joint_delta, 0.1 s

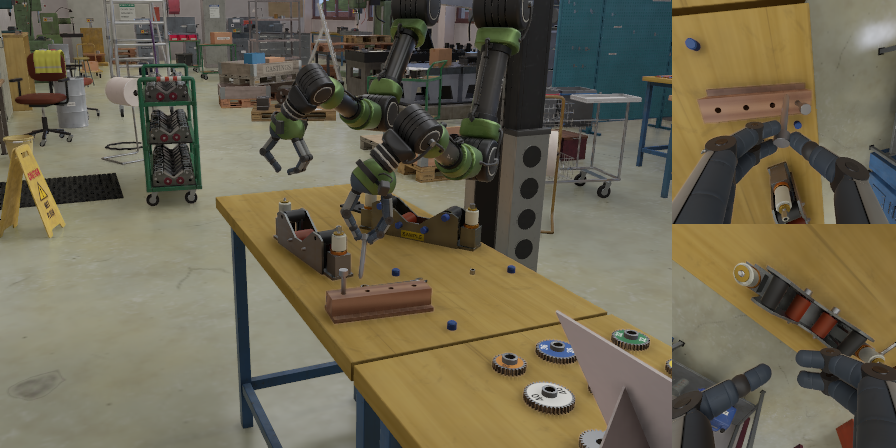R joints -38 35 80 -42 -101 -108, 598 88 212, 8 2 -100, -69 72 -4, 23, tips 0 -21 129, 12 20 131, -12 20 131. L joints 37 15 102 35 -82 135, 552 474 167, 15 -2 -99, 96 -25 15, 9, tips 0 13 145, 12 -12 147, -12 -14 146. Torso joints 749. Base. Camera 1073 1641 595, -35 -89 -30, -93 37 0

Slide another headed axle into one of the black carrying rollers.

R499502499500501501500t500500500i500500500m500499500 L474438583479542414491t500487495i500511495m500512495 B500500500
